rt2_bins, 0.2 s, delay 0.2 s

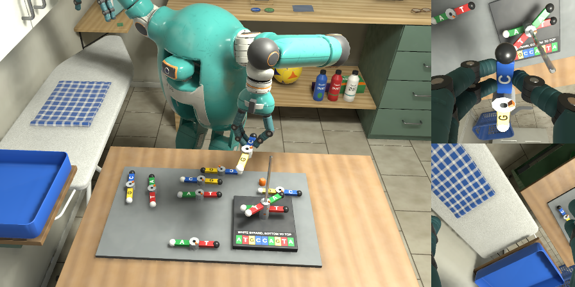R 313 -201 459, 0 0 -100, 0 100 0, 126, tips 0 -75 146, 12 74 147, -12 74 147. L 427 456 299, 13 0 -99, -22 98 -3, 12, tips 0 17 145, 12 -13 147, -12 -12 147. Base. Camera 1139 822 949, -64 -43 -64, -56 83 0

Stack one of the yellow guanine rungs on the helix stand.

0 128 128 128 128 128 128 0 128 128 128 128 128 128 128 128 128 117 141 127 128 128 128 254 128 128 128 128 128 128 128 128 128 128 128 128
